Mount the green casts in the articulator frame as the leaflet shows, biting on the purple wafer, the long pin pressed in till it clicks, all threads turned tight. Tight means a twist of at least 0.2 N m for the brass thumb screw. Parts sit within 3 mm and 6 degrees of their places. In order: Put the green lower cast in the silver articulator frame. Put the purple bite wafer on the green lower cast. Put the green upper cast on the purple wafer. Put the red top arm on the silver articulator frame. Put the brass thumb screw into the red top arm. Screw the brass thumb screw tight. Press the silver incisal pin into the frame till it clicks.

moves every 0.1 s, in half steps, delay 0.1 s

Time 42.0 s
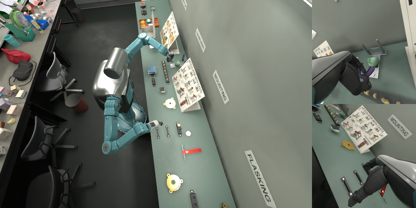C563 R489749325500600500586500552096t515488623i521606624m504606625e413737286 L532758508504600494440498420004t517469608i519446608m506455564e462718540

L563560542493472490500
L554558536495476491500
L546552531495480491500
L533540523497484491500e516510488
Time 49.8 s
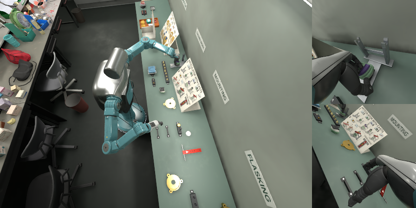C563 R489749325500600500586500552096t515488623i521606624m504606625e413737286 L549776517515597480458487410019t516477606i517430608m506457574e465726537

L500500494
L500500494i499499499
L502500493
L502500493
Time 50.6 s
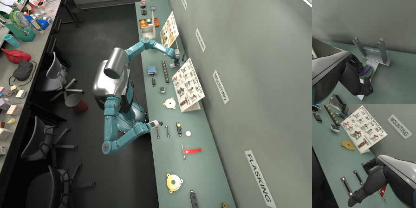C563 R489749325500600500586500552096t515488623i521606624m504606625e413737286 L549776514515597480458487410020t516477606i517429607m506457574e466726536

L500500494
L502500496i500500501
hold
hold
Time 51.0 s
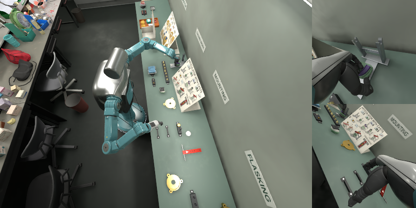C563 R489749325500600500586500552096t515488623i521606624m504606625e413737286 L549776514515597480458487410020t516477606i517429608m506457574e467726536

hold
L500488500
L500474500
L500458500
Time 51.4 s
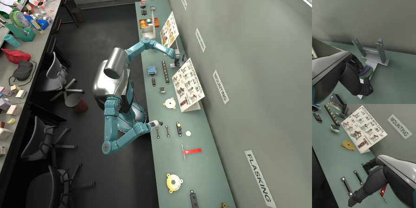C563 R489749325500600500586500552096t515488623i521606624m504606625e413737286 L549774514515597480458487410020t516477606i517429608m506457574e467725536

L500450500
L500454500
L500468500
L500482500
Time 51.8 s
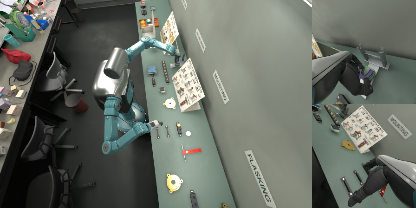C563 R489749325500600500586500552096t515488623i521606624m504606625e413737286 L549765514515597480458487410020t516477606i517429608m506457574e467722536

hold
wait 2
Lt500500501i500499501m500500501
Lt501505509i499492510m499499512
Lt501517516i501479516m498489532
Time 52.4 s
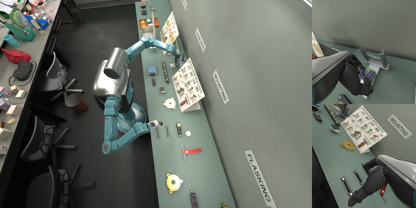C563 R489749325500600500586500552096t515488623i521606624m504606625e413737286 L549764514515597480458487410021t517478608i516427611m506457576e467722536

Lt501527516i503472514m498460547
Lt501529509i504478507m498441539
Lt500520502i504489502m499447520
Lt498509499i502494499m500474503
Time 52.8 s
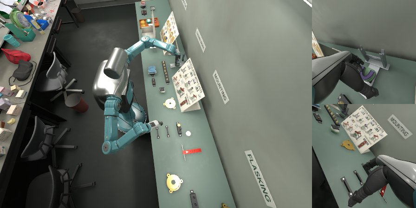C563 R489749325500600500586500552096t515488623i521606624m504606625e413737286 L549764514515597480458487410093t518509624i520397625m504404626e467722536

Lt497503499m501489499
Li501497499
hold
Lm500499500
L497500494500502500500t500491501i500504500m500506500
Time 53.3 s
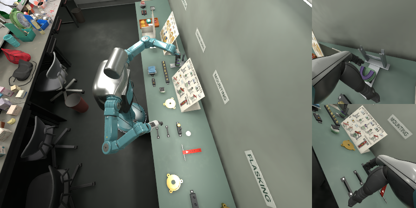C563 R489749325500600500586500552096t515488623i521606624m504606625e413737286 L549764514515597480458487410096t515512623i521396625m504394625e467722536

L492500483500506500500i500510500m500511500
L482500464501512501500t500492501i500509500m500511500
L471498444504520504500t500495500i500503499m500505500e500492500
L463498427507526504500i500500499m500503500
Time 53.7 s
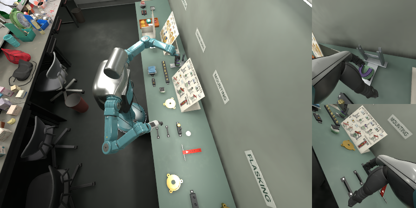C563 R489749325500600500586500552096t515488623i521606624m504606625e413737286 L546764508513597480453488413083t515503624i521406626m504404625e467721536

L459496414506532503500t500494500i500501500
L455496407507534504500t500499500i500501500
L452496404507534504500
L452496404507534504500e520490481
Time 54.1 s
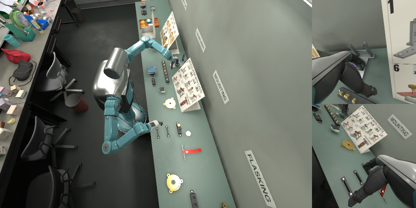C563 R489749325500600500586500552096t515488623i521606624m504606625e413737286 L537763490506598483434491426078t515499624i521406625m505406625e469721534

L452496404507536502500e523488475
L454494406507536502500e528490468
L454496406507534502500e533492460
L452498404507534502500
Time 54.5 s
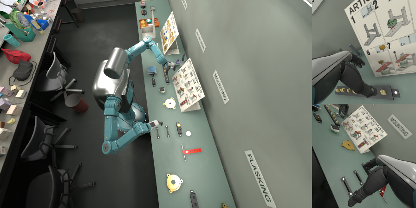C563 R489749325500600500586500552096t515488623i521606624m504606625e413737286 L526762470501599488417494445079t515500624i521406625m505406625e475719527

L452500404508534500500
L452502404508534500500
L452508407508536500500
L455518410506534500500e532498438
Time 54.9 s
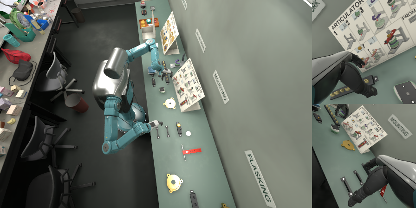C563 R489749325500600500586500552096t515488623i521606624m504606625e413737286 L514763447499600495404498470079t515500624i521406625m505406625e483718515

L461526421506530500500e527500444
L469530439504524499500
L481532463504518499500
L490526481501512499500
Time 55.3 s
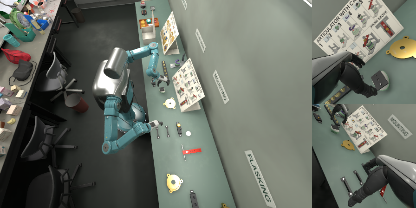C563 R489749325500600500586500552096t515488623i521606624m504606625e413737286 L507768435500600499401499487079t515500624i521406625m505406625e487720505

hold
hold
hold
L500500500
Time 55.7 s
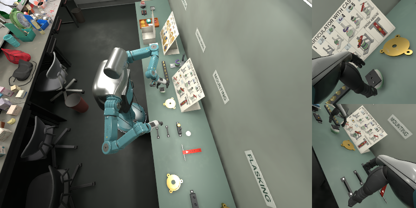C563 R489749325500600500586500552096t515488623i521606624m504606625e413737286 L507770433500600500400500491079t515500624i521406625m505406625e488721505

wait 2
L500516500
L500532500500498500500
L500542500501496501500
L500546500
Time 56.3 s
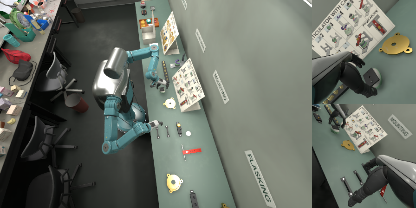C563 R489749325500600500586500552096t515488623i521606624m504606625e413737286 L507776434500600500401500489079t515500624i521406625m505406625e488724504

L499544499500498500500
L500538500501498499500t500496500i500503500m500503500
L500522500501498499500t500494500i500505500m500505500
L500510500i500505500e501498499
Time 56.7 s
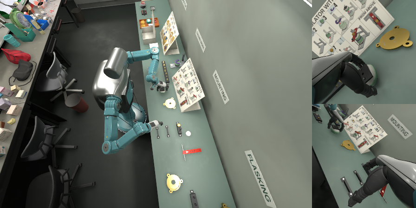C563 R489749325500600500586500552096t515488623i521606624m504606625e413737286 L507784433500600501401500488074t515497624i521409625m505408625e488729503

Lt500495500i500505500m500505500
Lt500495500i500505500m500505500
Lt500495500i500505500m500505500
Lt500495500i500505500m500505500
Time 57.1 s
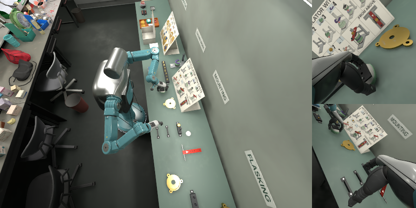C563 R489749325500600500586500552096t515488623i521606624m504606625e413737286 L507784433500600501401500488062t515492624i521415625m505414625e488728503

Lt499500500i500505500m500505500
Lt500501500i500505500m500505500
Li500505500m500505500
Li501500500m499505500
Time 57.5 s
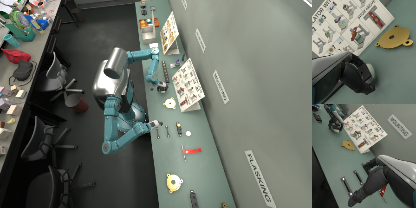C563 R489749325500600500586500552096t515488623i521606624m504606625e413737286 L507784433500600501401500488057t515491624i521420625m505420625e488728503

Li500499500m499505500
Lt500493500i500503500m500501500
Lt500483499i499510499m500503499
Lt501474497i499515498m501505498
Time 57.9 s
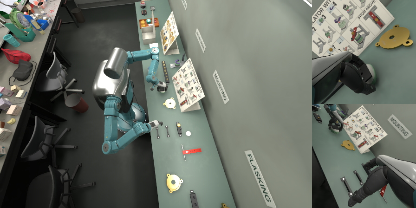C563 R489749325500600500586500552096t515488623i521606624m504606625e413737286 L507784433500600501401500488054t515490624i521421625m504421626e488728503

Lt501475497i499515498m500508498
Lt501475496i500517497m500510498
L500498500
L501484501
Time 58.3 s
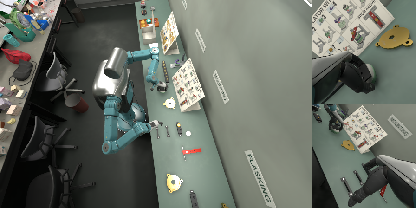C563 R489749325500600500586500552096t515488623i521606624m504606625e413737286 L507784433500600501401500488052t515489624i521422625m504422625e488728503

L503468506
L510446519
L519432537
L530430560
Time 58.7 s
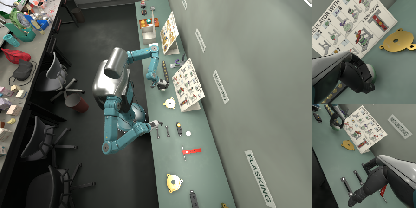C563 R489749325500600500586500552096t515488623i521606624m504606625e413737286 L509774437500600501401500488052t515489624i521422625m504422625e487723508

L537438576e463464574
L544448586e455472580
L546458591e449482577
L548468596500500500500e446492571
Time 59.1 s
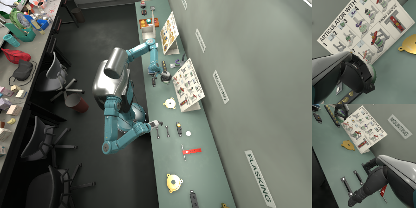C563 R489749325500600500586500552096t515488623i521606624m504606625e413737286 L518762455500600500401500488052t515489624i521422625m504422625e477717524

L548476596e446498565
L549482597e451502553
L549486597e452500546
L548490599
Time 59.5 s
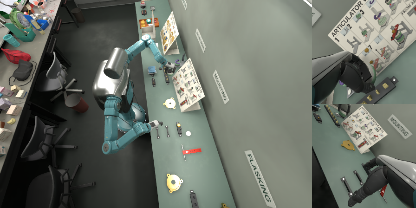C563 R489749325500600500586500552096t515488623i521606624m504606625e413737286 L529758476499600500401499488052t515489624i521422625m504422625e467717536

L549494600
L550500599
L550502599
L549506597
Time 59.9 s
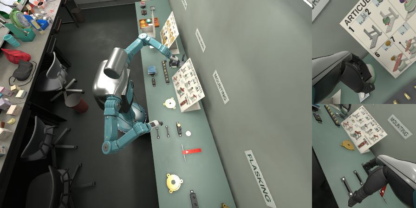C563 R489749325500600500586500552096t515488623i521606624m504606625e413737286 L541758500499600500401499488052t515489624i521422625m504422625e460719541

L548512596
L543518589
L538522577
L526522556e500500500
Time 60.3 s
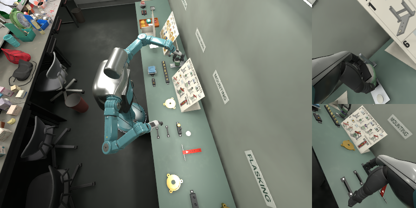C563 R489749325500600500586500552096t515488623i521606624m504606625e413737286 L549762516499600500401499488052t515489624i521422625m504422625e459721542

L516522534500502500500
L507512516
L503504503
hold
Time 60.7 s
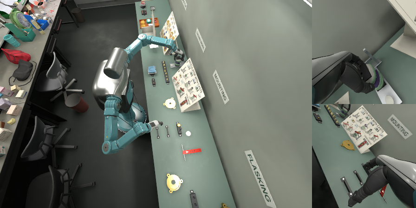C563 R489749325500600500586500552096t515488623i521606624m504606625e413737286 L552765520499600500401499489052t515489624i521422625m504422625e459721542

hold
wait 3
L499500501501498499500
L497504500501496499500
L496510501503496500500
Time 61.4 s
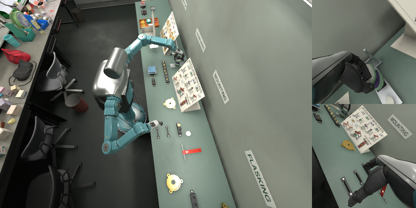C563 R489749325500600500586500552096t515488623i521606624m504606625e413737286 L551765520500600501401500488052t515489624i521422625m504422625e459721542

L496510501503496500500
L499510501503498500500t503475496i499516497m501510498
L500508500
L500508500
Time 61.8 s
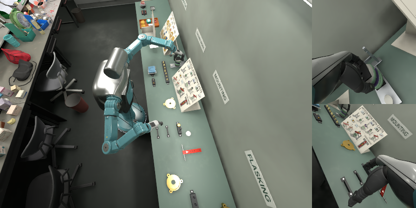C563 R489749325500600500586500552096t515488623i521606624m504606625e413737286 L551767521500600503401500486052t515489624i521422625m504422625e459722543

L500506500
L500504500
L499504499
hold
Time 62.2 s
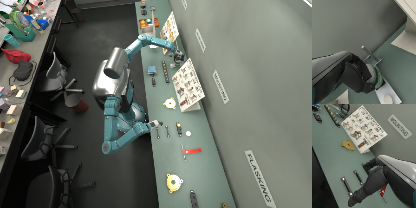C563 R489749325500600500586500552096t515488623i521606624m504606625e413737286 L551769521500600503401500486052t516489625i521422625m505422625e459722543

hold
L500500500
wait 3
L500498500
Lt501475496m500509498
hold
hold
L500500500t500478497i499514498m500508498
L500502500t500491499i500506499m500503499
Lt500501500i500499500m500499500
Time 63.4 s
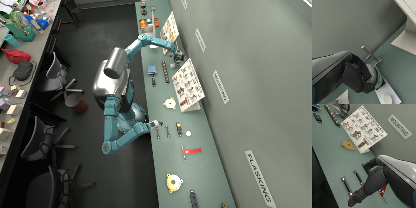C563 R489749325500600500586500552096t515488623i521606624m504606625e413737286 L551768521500600503401500486052t515489625i521422625m504422625e459722543

Li500499500
Lt501501500i500498500m500498500
Lt500502500i500498500m500498500
Lt500504500i500495500m500495500
L500502500t500509500i500490500m500490500
Lt500506500
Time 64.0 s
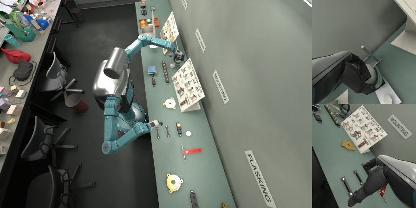C563 R489749325500600500586500552096t515488623i521606624m504606625e413737286 L551769521500600503401500486065t515495625i521415625m504415626e459722543

Lt500502500
hold
hold
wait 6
L500486500
